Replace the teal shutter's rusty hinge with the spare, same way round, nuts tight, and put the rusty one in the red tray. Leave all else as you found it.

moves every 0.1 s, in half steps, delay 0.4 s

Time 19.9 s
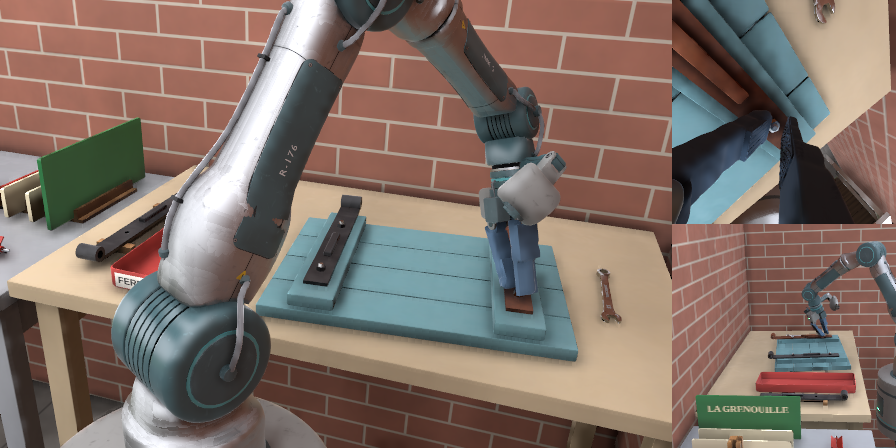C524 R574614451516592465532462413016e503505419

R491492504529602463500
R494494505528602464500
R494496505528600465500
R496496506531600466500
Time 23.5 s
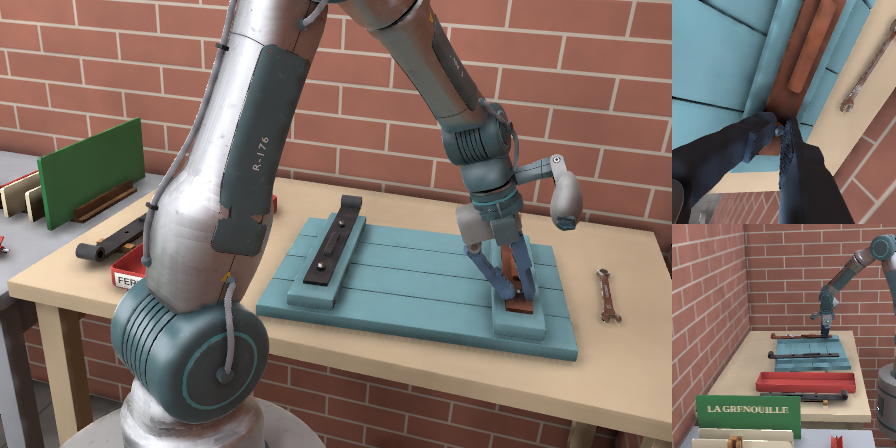C524 R575616454539592496591461490011e493498408

hold
R499508498500498500500
R497510499498486501500
R497512499498470501495
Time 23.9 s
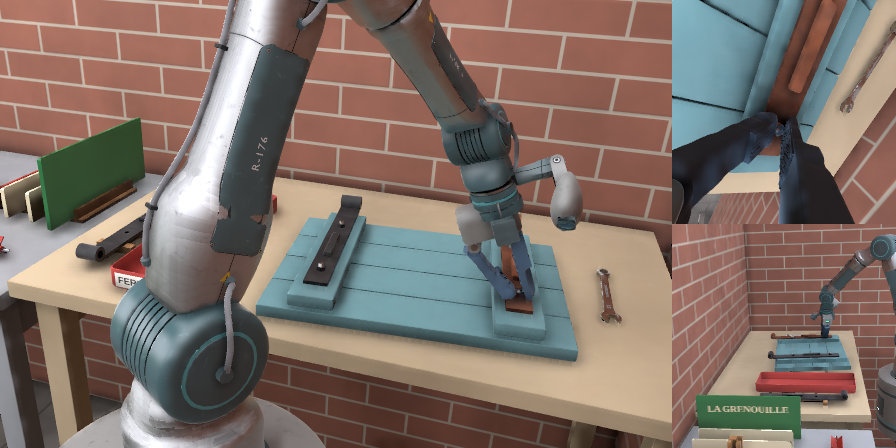C524 R575616454539592496592461491010e493498407

R497512499500456500500
R497512497500448500500
R497510499500446500500
R497510499498448501500
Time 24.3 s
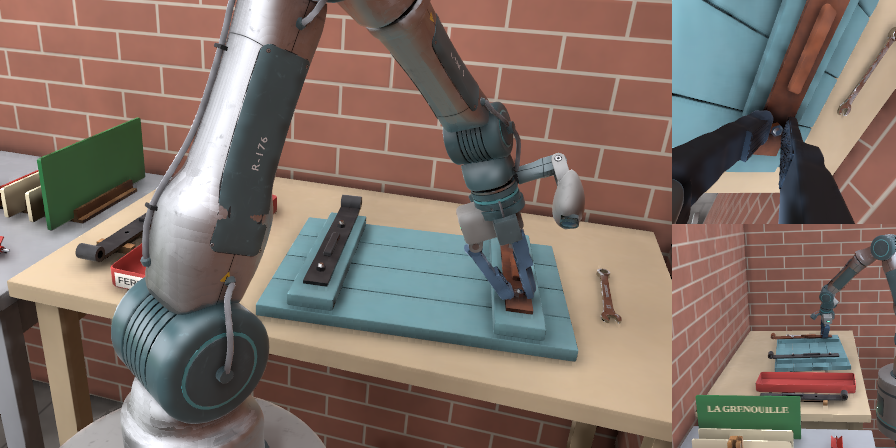C524 R575616454539592499592461496015e493498407

R499508498500454500500
R499508498500456500500
R499508498500456500500
R499508498499456498500
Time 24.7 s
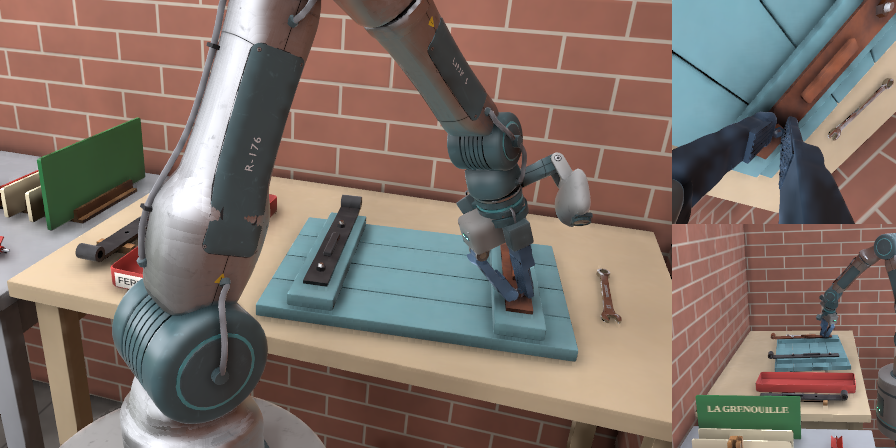C524 R575616455536592513588462529011e492497404

R498508501499456498500
R498508501500454500500
R498508501500448500500
R498508501500444500500
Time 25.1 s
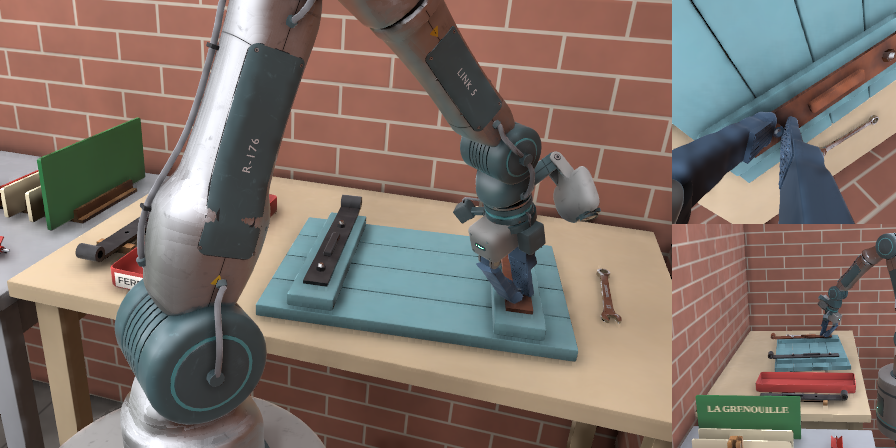C524 R574616456530592523574462555011e492496401

R496508502499436498500
R496508502499426498500
R496506502500416500500
R494506501500408500500
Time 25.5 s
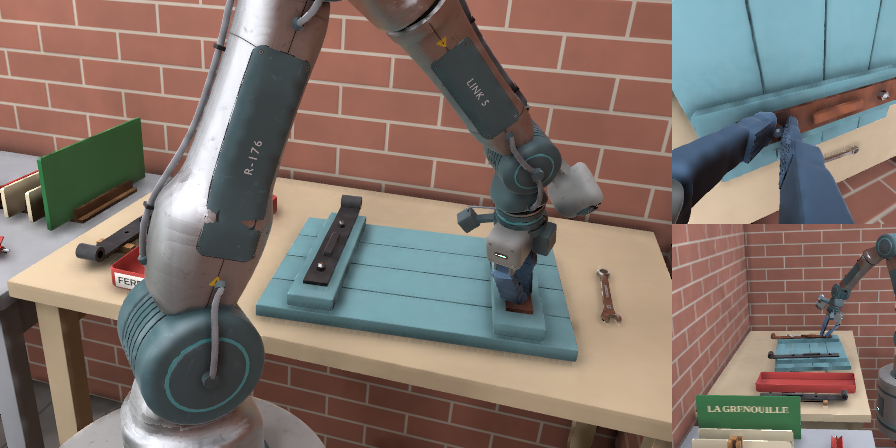C524 R573616456521592532551462577011e494497400

R494506501502404499500
R494506501501402497500
R495506498501400497500
R495506498502400499500
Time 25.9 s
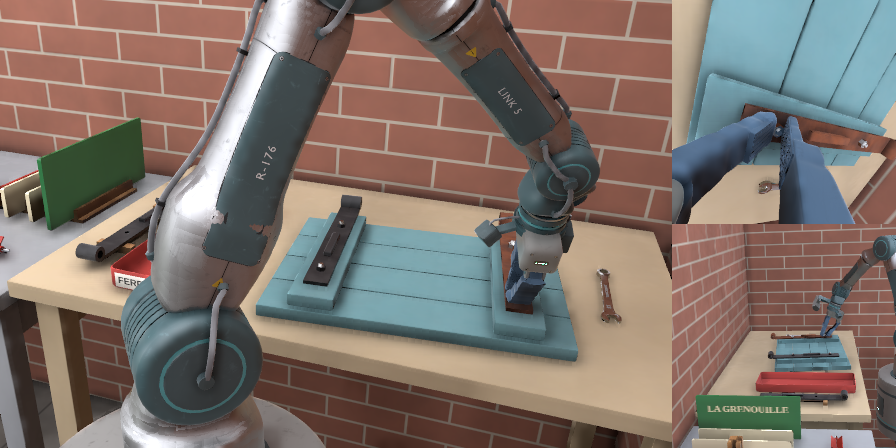C524 R572617456500593537503463593011e501499400

R494506496502400499500
R496506495502402499500
R495506494502402499500
R497506493501400497500
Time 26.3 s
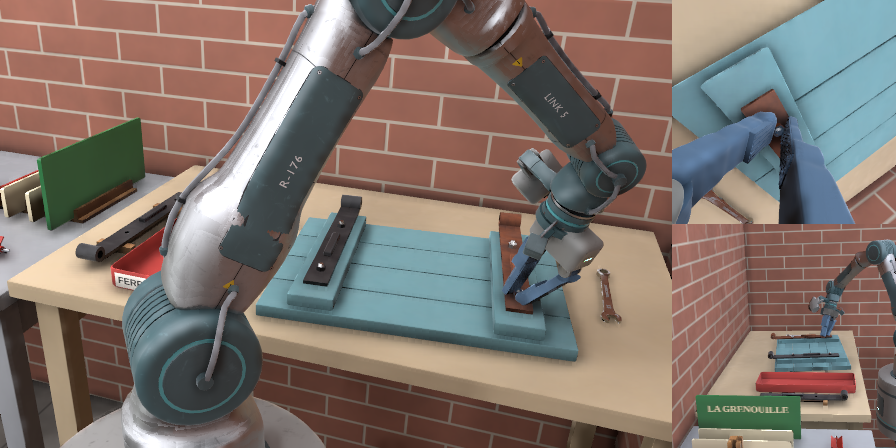C524 R571617455476593529442463572011e512504404

R499506492501400497500
R500506491500400500500
R501506493500400500500
R503506492502400499500
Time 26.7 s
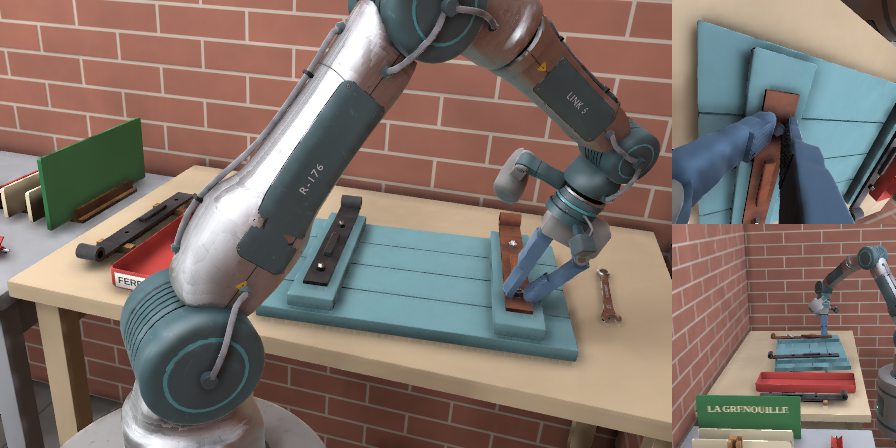C524 R570617454463593507409462516012e519511411

R504506494502400499500
R504506494500400500500
R505506496500400500500
R505506498503400501500
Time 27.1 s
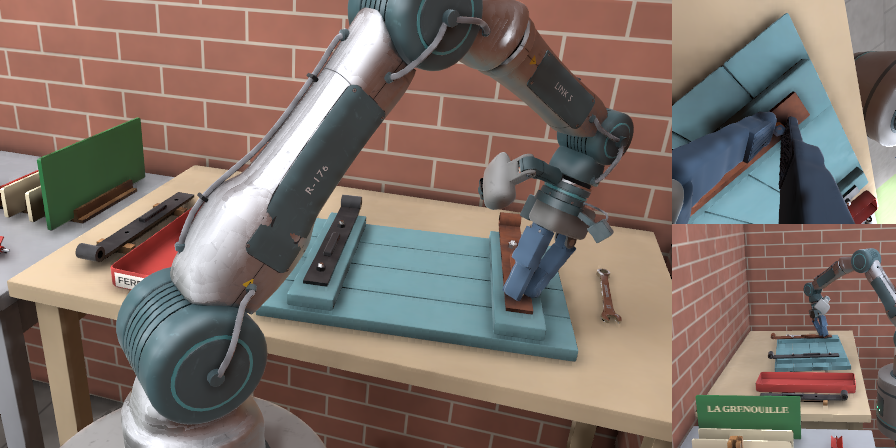C524 R571617453468593480421463452012e520514418

R505506498503400501500
R506506499500402500500
R504506500500418500500
R503506501500442500505
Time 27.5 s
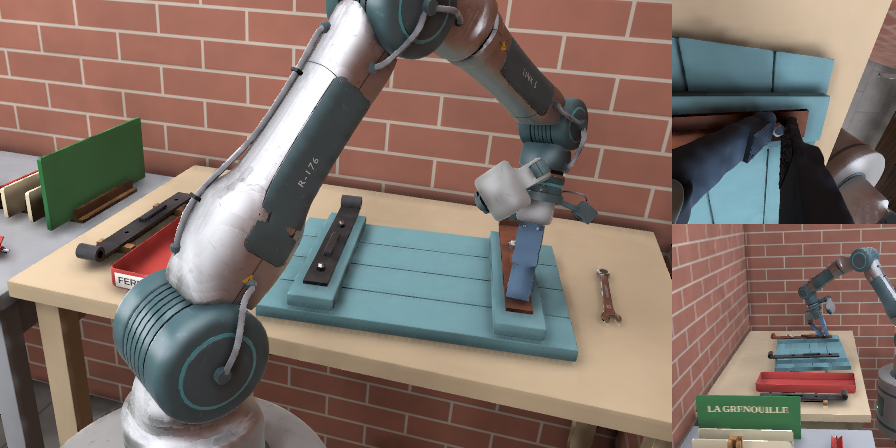C524 R572617451489593465472463411012e514512422

R499502498501468502500
R498496496
R496490495
R497484497
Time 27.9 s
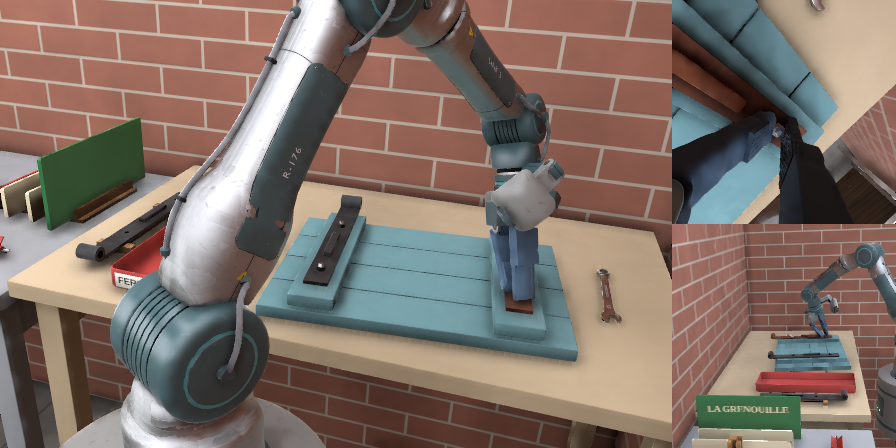C524 R574617452512593466530464412012e506507420

hold
hold
hold
R497494497503520492500
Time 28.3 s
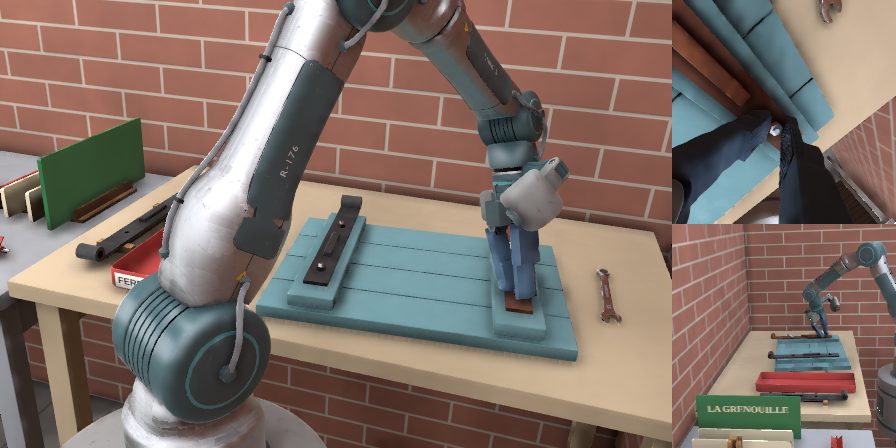C524 R574615451514593467538464415017e504505418

R495492498509544481500
R492490497516572471500
R490488498521590464500
R491488500523600463500
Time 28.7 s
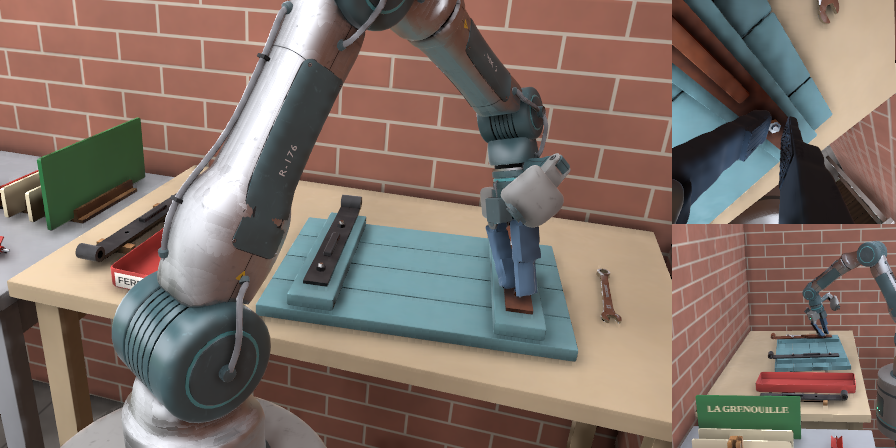C524 R574614451514593467537464414017e503505418

R490490502526602464500
R491492504526602464500
R493494503527602466500
R494496507527602468500
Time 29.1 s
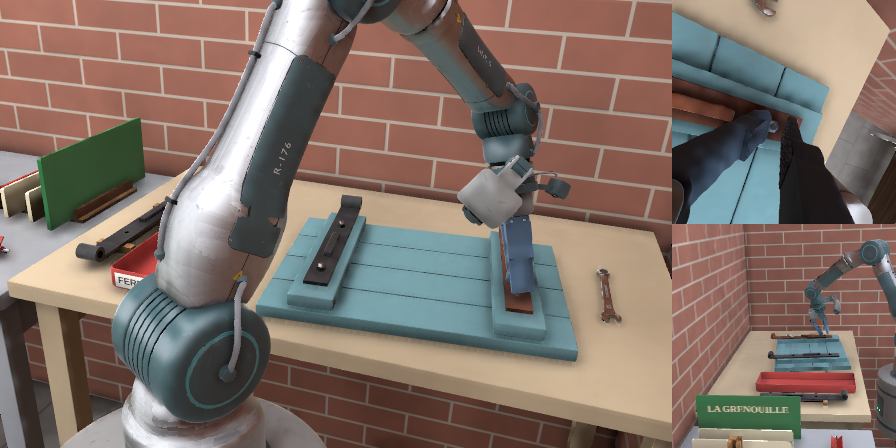C524 R573613451517594470478474406017e501503416

R496496506529602467500
R497498508530602469500
R498500505531602471500
R501500506532602473500
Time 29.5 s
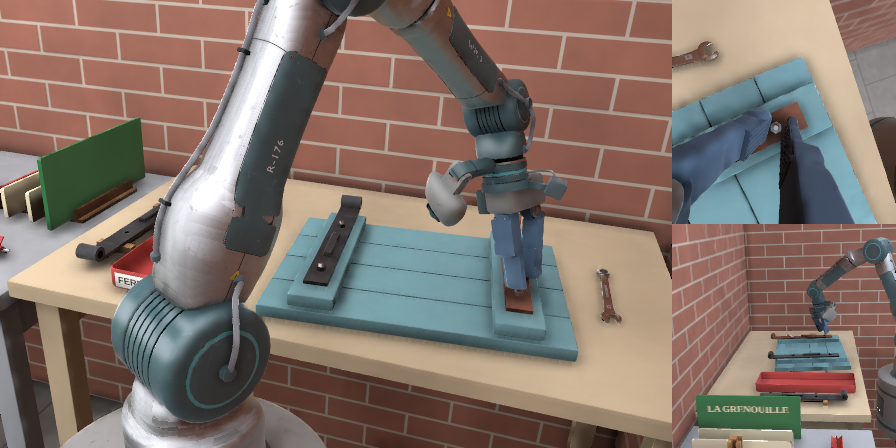C524 R571612452520594474416503446017e498501414

R501500506532602473500
R503498507534602474500
R504496505534602474500
R505494502535604476500
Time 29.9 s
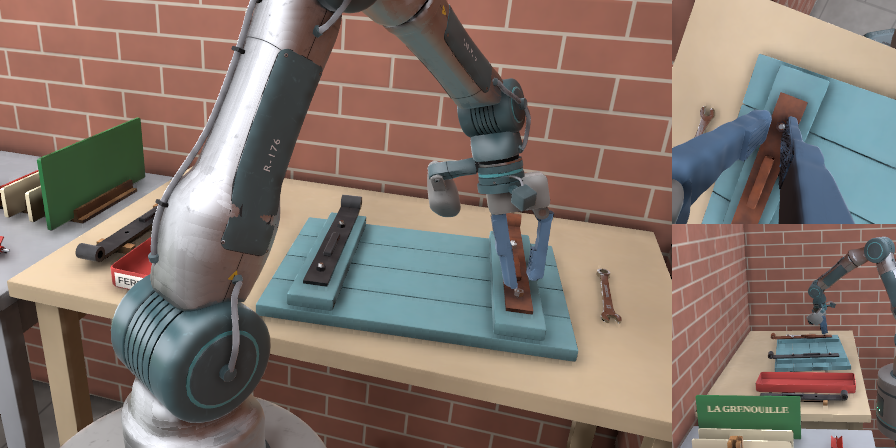C524 R571612454523595479406528520017e496500412

R503494503538604477500
R505496502538604477500
R506498499539602478500
R505500498539602480500
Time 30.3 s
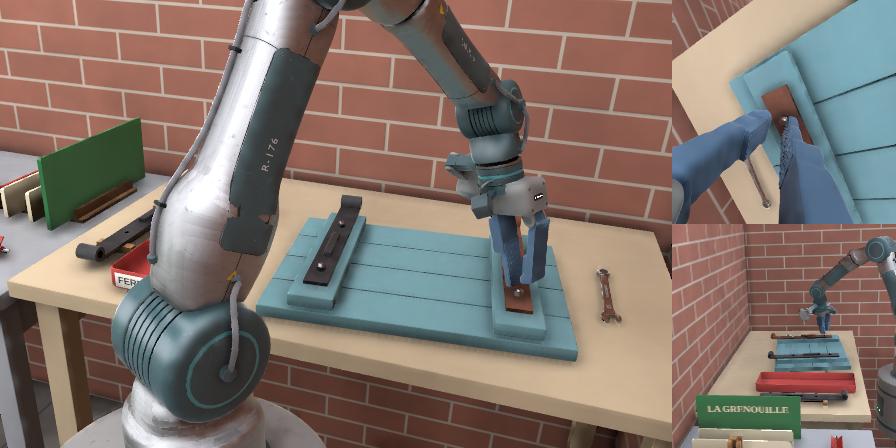C524 R573612455527595483453528584017e496500411

R505498496540604482500
R505500496541604484500
R504504494542602486500
R501506493542600486500
